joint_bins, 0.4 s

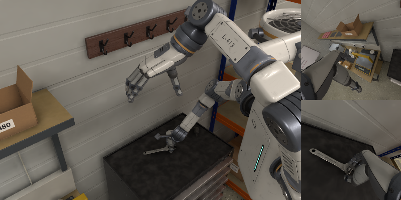R joints 14 60 -67 76 -162 58 -45, 283 -469 31, 1 1 -100, 13 -99 0, 38, tips 16 19 124, 21 72 126, 4 73 125, -13 68 121, -28 69 109. L joints 156 13 -104 80 119 -88 63, 384 -12 707, 0 0 -100, -100 0 0, 96, tips 15 12 123, 21 -106 124, 4 -106 125, -13 -107 122, -28 -104 102. Torso joints 818. Camera 406 534 1086, -1 -80 -59, -100 2 0

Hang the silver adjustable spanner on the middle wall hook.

128 155 132 167 138 142 127 63 128 128 128 128 128 128 128 128 128 128 128 128 128 128 128 128 128 128 128 128 128 128 255 128 128 128 128 128 128 128 128 128 128 128 128 128 128 128 128
